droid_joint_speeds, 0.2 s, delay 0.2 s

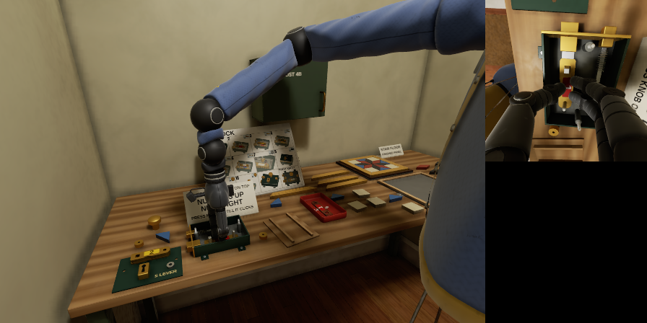R joints 91 16 -115 105 -65 -2 -152, 646 38 32, -5 2 -100, 86 -51 -5, 6, tips 0 -12 176, 15 16 178, -15 16 178. Torso joints 727. Base. Camera 160 427 484, 66 -68 -34, -73 -68 -5

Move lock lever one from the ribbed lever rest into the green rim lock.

[0.00, 0.00, 0.00, 0.00, 0.00, 0.00, 0.00, 0.89, 0.000, -0.054, 0.012, 0.000, 0.030, 0.010, 0.000, 0.030, 0.010, 0.000, 0.000, 0.000, 0.00]
